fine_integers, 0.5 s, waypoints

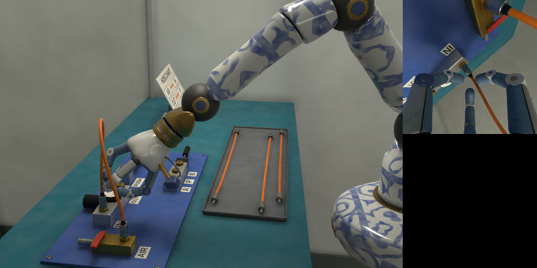R 694 207 87, 70 20 -68, 61 33 72, 24, tips 0 -20 133, 17 10 133, -18 10 133. Base. Camera 385 995 497, 15 -93 -34, -99 -15 0
69427,20700,8657,13402,20871,8015,2424,0,-2016,13266,1709,995,13300,-1766,1027,13300,0,0,0

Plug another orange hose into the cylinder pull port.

58487,4052,9758,10047,25258,4356,2427,0,-2059,13281,1715,1010,13294,-1827,1083,13221,-15,1,4
